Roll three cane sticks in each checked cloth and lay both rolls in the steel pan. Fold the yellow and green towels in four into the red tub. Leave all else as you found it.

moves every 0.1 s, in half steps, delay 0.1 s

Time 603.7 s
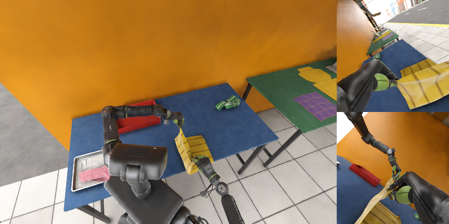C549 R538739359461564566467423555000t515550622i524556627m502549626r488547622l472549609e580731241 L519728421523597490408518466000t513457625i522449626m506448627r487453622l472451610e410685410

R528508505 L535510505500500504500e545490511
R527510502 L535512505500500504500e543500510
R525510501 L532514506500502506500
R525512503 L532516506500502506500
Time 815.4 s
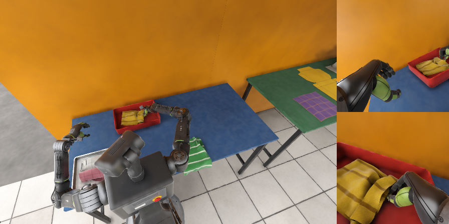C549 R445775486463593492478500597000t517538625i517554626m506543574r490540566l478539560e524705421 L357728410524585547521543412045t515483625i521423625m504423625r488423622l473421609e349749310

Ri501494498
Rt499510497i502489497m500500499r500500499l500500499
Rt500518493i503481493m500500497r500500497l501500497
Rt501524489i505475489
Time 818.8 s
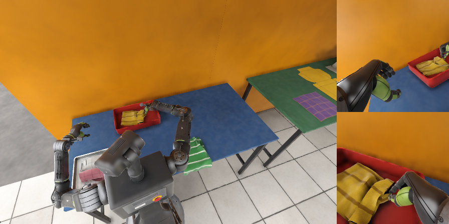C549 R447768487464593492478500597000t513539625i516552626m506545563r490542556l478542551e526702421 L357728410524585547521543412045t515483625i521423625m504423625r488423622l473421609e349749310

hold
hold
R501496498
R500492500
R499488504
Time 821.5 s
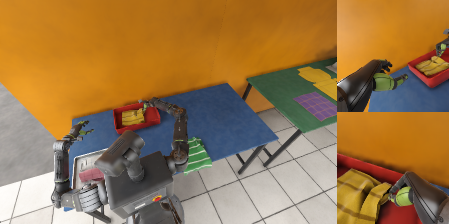C549 R443766495464593492478500597000t513539625i516552626m506545563r490542556l478542551e519704422 L357728410524585547521543412050t564449612i524381617m504386627r486402623l470411608e349749310

Lt485471478i501492493m500486489r499483488l495483487
Lt492491493i499501500m500495495r499491492l498494494
Lt498506504i493523517m499521513r500506504l499501500
Lt494521512i491557527m499574515r502546517l501519511
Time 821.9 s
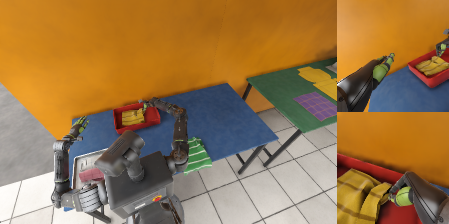C549 R443766495464593492478500597000t513539625i516552626m506545563r490542556l478542551e519704422 L357728410524585547521543412028t559398575i526361602m504351606r483362604l461382591e349749310

Lt483535512i493580520m501601482r505589498l510560508
Lt471545503i497566507m503579457r506587461l516576479
Lt471538495i500537498m502536457r505553450l514558462
Lt480524496i501515497m501507481l508523462
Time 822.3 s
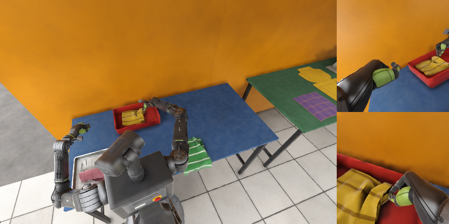C549 R443766495464593492478500597000t513539625i516552626m506545563r490542556l478542551e519704422 L357728410524585547521543412000t538437587i517442627m505453588r489455590l471453589e349749310

Lt489511495i500507499m500502493l504503485
Lt496504498m500501495r500500494l501500494
L509498505500502500500i500503499l500499497
L519498518497504501500t499501499l500499497
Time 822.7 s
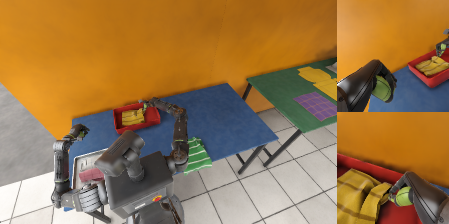C549 R443766495464593492478500597000t513539625i516552626m506545563r490542556l478542551e519704422 L357728410524585547521543412000t523454581i517450625m506456576r490460569l478462563e349749310

L533498536494508500500t499501499
L545498550494510500500
L552500554492512499500
L555500556492512499500
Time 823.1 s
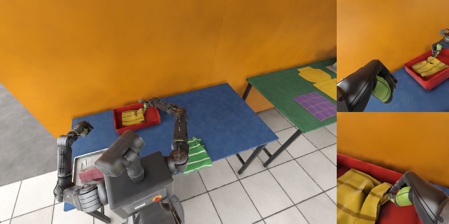C549 R443766495464593492478500597000t513539625i516552626m506545563r490542556l478542551e519704422 L363728417526587543517539410000t521456580i517453624m506457575r490459566l478461560e350747319

L556502554493512502500
L556504554491512501500
L557504552492512499500
L558506550492514499500
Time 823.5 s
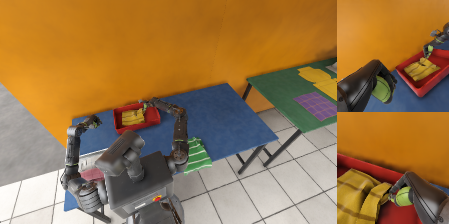C549 R444766495464593492478500597000t513539625i516552626m506545563r490542556l478542551e519704422 L377730431531589532507532405000t521456580i517454624m506457575r490459566l478461560e356743337

L558508548492514499500
L558510548492512499500
L559510547491512501500
L561510543491514501500
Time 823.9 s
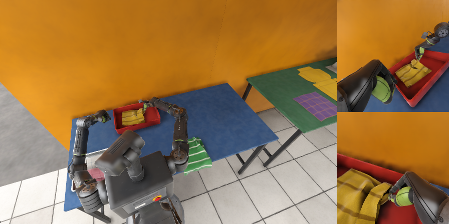C549 R444766495464593492478500597000t513539625i516552626m506545563r490542556l478542551e519704422 L389732442534591523498525403000t521456580i517454624m506457575r490459566l478461560e363739349

L561512541494512500500
L564516540494510498500
L563518537494508500500e529476535
L562520535494508500500e530476533
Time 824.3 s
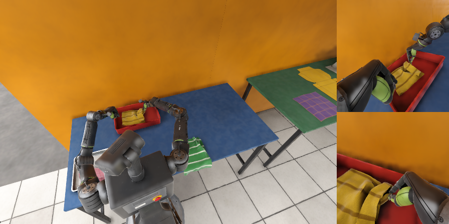C549 R444766495464593492478500597000t513539625i516552626m506545563r490542556l478542551e519704422 L403736451537592514489519402000t521456580i517454624m506457575r490459566l478461560e371734358

L560524532496506499500e537484532
L563530531496506499500
L559534530496506500500
L557536529496506500500
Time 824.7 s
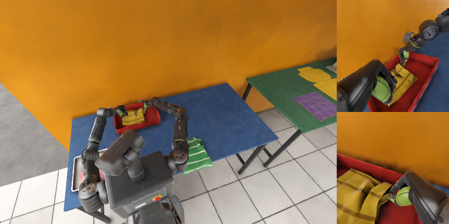C549 R444766495464593492478500597000t513539625i516552626m506545563r490542556l478542551e519704422 L417742459538592508484515402000t521456580i517454624m506457575r490459566l478461560e380732365

L554542526494506498500
L550550520494508498500e539488522
L542556514e521490512
L532562510500502500500e515496506
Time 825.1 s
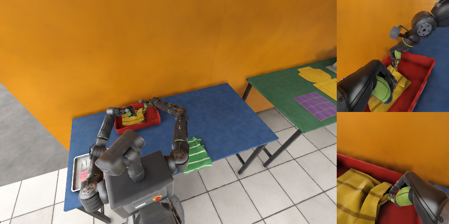C549 R444767495464593492478500597000t513539625i516552626m506545563r490542556l478542551e519704422 L428752464539592502479511403000t521456580i517454624m506457575r490459566l478461560e388730368

L526562506e514500503
L518556503e513504501
L511544500e510504502
L505532498e508504501
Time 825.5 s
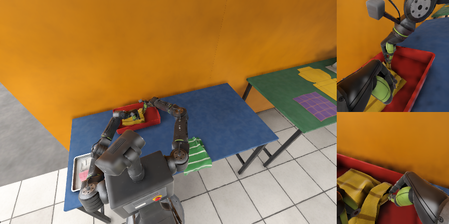C549 R444766495464593492478500597000t513539625i516552626m506545563r490542556l478542551e519704422 L434766466538592501478510403000t521456580i517454624m506457575r490459566l478461560e390730369

L503516497e506500502
L501506496
hold
hold
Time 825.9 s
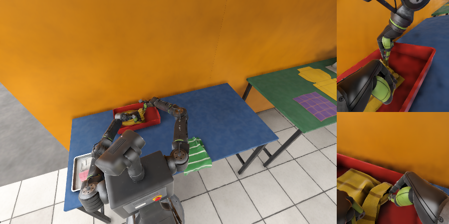C549 R444767495464593492478500597000t513539625i516552626m506545563r490542556l478542551e519704422 L435770466538592501478511403000t521456580i517454624m506457575r490459566l478461560e391731369

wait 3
L497496497
hold
hold
L500496496
L501496498
L504498501
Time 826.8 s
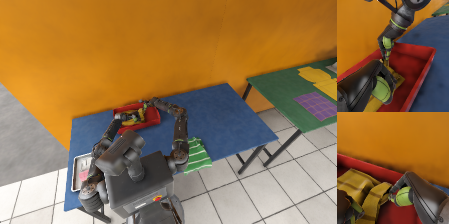C549 R444766495464593492478500597000t513539625i516552626m506545563r490542556l478542551e519704422 L434770466538592501478511403000t521456580i517454624m506457575r490459566l478461560e390731369

L506498507e515482512
L505500508e516480513
L501504509e519484512
L502508505e520488510
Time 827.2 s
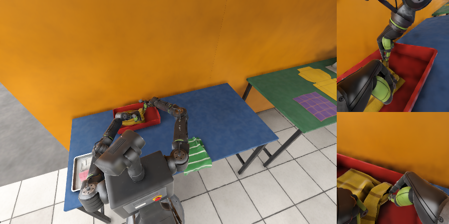C549 R444766495464593492478500597000t513539625i516552626m506545563r490542556l478542551e519704422 L435770468538592501478511403000t521456580i517454624m506457575r490459566l478461560e393728371

L501508503e517492507
L498508499e511494504
L499506497e507496503
L499502497e506496502
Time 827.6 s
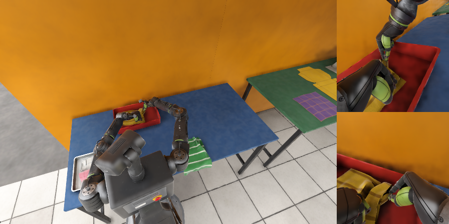C549 R444766495464593492478500597000t513539625i516552626m506545563r490542556l478542551e519704422 L436773470539592501478511403000t521456580i517454624m506457575r490459566l478461560e395726372

L500500496
hold
hold
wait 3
L500500496
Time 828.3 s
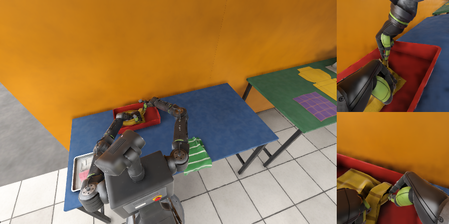C549 R444766495464593492478500597000t513539625i516552626m506545563r490542556l478542551e519704422 L436773470539592502478511403000t521456580i517454624m506457575r490459566l478461560e395726372

hold
L500500496
L500502496
L500502496
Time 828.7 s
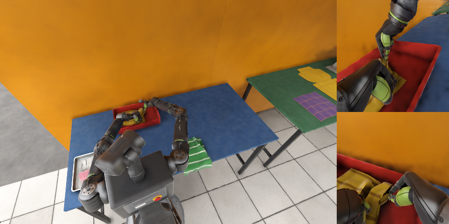C549 R444766495464593492478500597000t513539625i516552626m506545563r490542556l478542551e519704422 L436774470538592501478511403000t521456580i517454624m506457575r490459566l478461560e395727372

L500500496
L500500496
L500502496
L498502495i500497501
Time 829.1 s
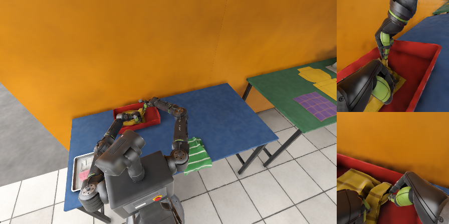C549 R444766495464593492478500597000t513539625i516552626m506545563r490542556l478542551e519704422 L436775470539592502478511403000t521456580i517454624m506457575r490459566l478461560e396727372

L498502495
hold
Li499497501
hold
Li499496501
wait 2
R500498496 Li499495501
R501498492499500502500
